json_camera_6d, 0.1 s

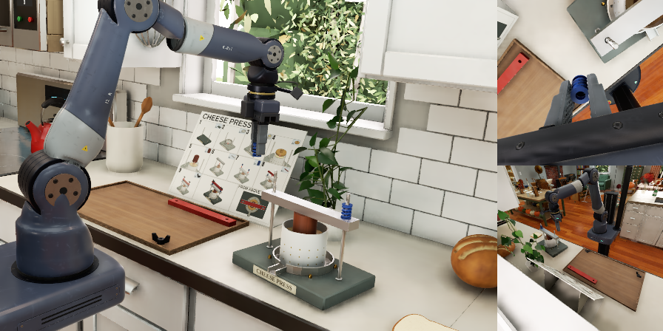R 22 -41 1293, -6 97 24, 38 25 -89, 20. Base. Camera 539, 7 -97 -24
{"arm": {"position": [0.022, -0.041, 1.293], "rotation": [0.921, -0.036, 0.387, 0.384, 0.250, -0.889], "gripper": 0.020}, "base": [0.000, 0.000, 0.000]}

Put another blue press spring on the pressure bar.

{"arm": {"position": [0.058, -0.046, 1.264], "rotation": [0.922, -0.037, 0.386, 0.383, 0.246, -0.890], "gripper": 0.000}, "base": [0.000, 0.000, 0.000]}
